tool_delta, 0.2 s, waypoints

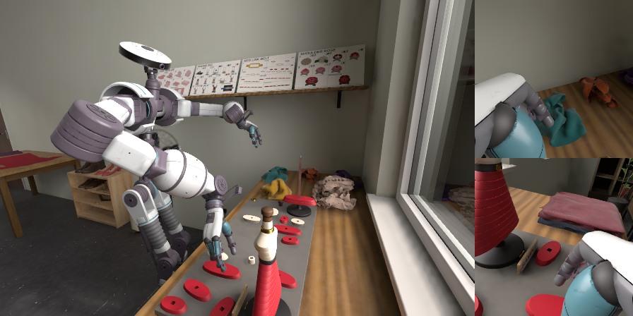R -52 507 629, 35 92 -15, -39 0 -92, 40, tips 22 16 153, 21 100 154, 9 54 93. L 121 254 1353, 36 92 -14, -37 0 -93, 43, tips 22 -14 153, 22 -101 155, 9 -54 93. Base. Camera 1378, -1 25 97, 100 4 0

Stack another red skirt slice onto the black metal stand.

R473509503500500500499t500500500i500500500m500500500 L499500501500500500499t500500500i500500500m500500500 B500500500
